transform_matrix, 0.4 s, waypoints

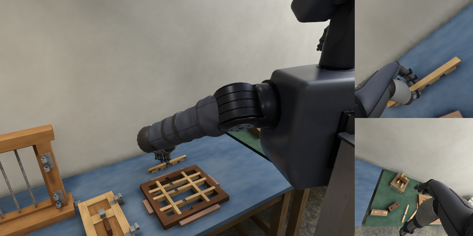R 460 -312 1485, 0 0 -100, 100 0 0, 96, tips 15 -12 123, 21 106 124, 4 106 125, -13 107 122, -28 104 102. L 607 383 911, 0 0 -100, -91 -41 0, 11, tips 15 -32 125, 24 -58 126, 6 -58 126, -10 -40 62, -21 -39 56. Base. Camera -445 432 1653, 90 -10 -41, -13 -99 -4
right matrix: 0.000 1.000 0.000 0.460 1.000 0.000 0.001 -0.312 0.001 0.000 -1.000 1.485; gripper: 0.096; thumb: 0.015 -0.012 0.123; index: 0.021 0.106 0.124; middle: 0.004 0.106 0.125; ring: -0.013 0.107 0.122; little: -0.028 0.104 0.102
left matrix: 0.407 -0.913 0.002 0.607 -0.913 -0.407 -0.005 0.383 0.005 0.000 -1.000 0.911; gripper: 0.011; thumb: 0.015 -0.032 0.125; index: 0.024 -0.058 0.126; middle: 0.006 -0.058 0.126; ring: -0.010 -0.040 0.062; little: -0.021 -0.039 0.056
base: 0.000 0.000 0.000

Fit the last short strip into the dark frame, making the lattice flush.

right matrix: 0.001 1.000 -0.001 0.461 1.000 -0.001 0.001 -0.311 0.001 -0.001 -1.000 1.485
left matrix: 0.400 -0.916 0.001 0.608 -0.916 -0.401 -0.004 0.383 0.004 0.001 -1.000 0.937; gripper: 0.000; thumb: 0.015 -0.037 0.124; index: 0.024 -0.055 0.125; middle: 0.006 -0.055 0.125; ring: -0.010 -0.041 0.061
base: 0.000 0.000 0.001
